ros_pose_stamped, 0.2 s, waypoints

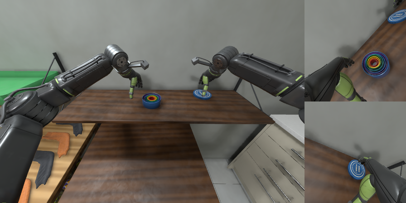R 633 -285 1161, 1 5 -100, 96 -29 -1, 96, tips 15 -30 112, 21 124 113, 4 125 113, -13 125 110, -29 121 88. L 602 87 1168, -1 0 -100, -97 26 1, 96, tips 15 17 120, 21 -111 122, 4 -111 122, -13 -112 119, -28 -109 99. Base. Head 0 35. Camera 113 -1 1444, 82 0 -58, 0 -100 0
right_pose: {position: {x: 0.6328, y: -0.2849, z: 1.1608}, orientation: {x: -0.803, y: -0.595, z: -0.018, w: 0.016}}
right_gripper: {position: 0.0960}
right_thumb: {thumb_x: 0.0148, thumb_y: -0.0304, thumb_z: 0.1123}
right_index: {index_x: 0.0210, index_y: 0.1242, index_z: 0.1126}
right_middle: {middle_x: 0.0043, middle_y: 0.1248, middle_z: 0.1133}
right_ring: {ring_x: -0.0127, ring_y: 0.1249, ring_z: 0.1097}
right_little: {little_x: -0.0293, little_y: 0.1207, little_z: 0.0885}
left_pose: {position: {x: 0.6016, y: 0.0870, z: 1.1680}, orientation: {x: 0.608, y: -0.794, z: -0.003, w: 0.004}}
left_gripper: {position: 0.0960}
left_thumb: {thumb_x: 0.0148, thumb_y: 0.0170, thumb_z: 0.1203}
left_index: {index_x: 0.0214, index_y: -0.1112, index_z: 0.1215}
left_middle: {middle_x: 0.0037, middle_y: -0.1115, middle_z: 0.1225}
left_ring: {ring_x: -0.0127, ring_y: -0.1116, ring_z: 0.1189}
left_little: {little_x: -0.0284, little_y: -0.1087, little_z: 0.0992}
base: {forward: 0.0000, left: 0.0000, turn_left: 0.000}
head: {pan: 0.001, tilt: 0.611}

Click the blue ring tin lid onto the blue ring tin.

right_pose: {position: {x: 0.6415, y: -0.2916, z: 1.1589}, orientation: {x: -0.833, y: -0.552, z: -0.023, w: 0.018}}
right_thumb: {thumb_x: 0.0146, thumb_y: -0.0304, thumb_z: 0.1123}
right_index: {index_x: 0.0210, index_y: 0.1239, index_z: 0.1121}
right_middle: {middle_x: 0.0042, middle_y: 0.1243, middle_z: 0.1133}
right_ring: {ring_x: -0.0124, ring_y: 0.1251, ring_z: 0.1092}
right_little: {little_x: -0.0291, little_y: 0.1209, little_z: 0.0878}
left_pose: {position: {x: 0.5973, y: 0.1019, z: 1.1691}, orientation: {x: 0.612, y: -0.791, z: -0.003, w: 0.005}}
left_thumb: {thumb_x: 0.0147, thumb_y: 0.0171, thumb_z: 0.1202}
left_index: {index_x: 0.0214, index_y: -0.1111, index_z: 0.1215}
left_middle: {middle_x: 0.0038, middle_y: -0.1119, middle_z: 0.1221}
left_ring: {ring_x: -0.0126, ring_y: -0.1114, ring_z: 0.1190}
head: {pan: 0.001, tilt: 0.613}
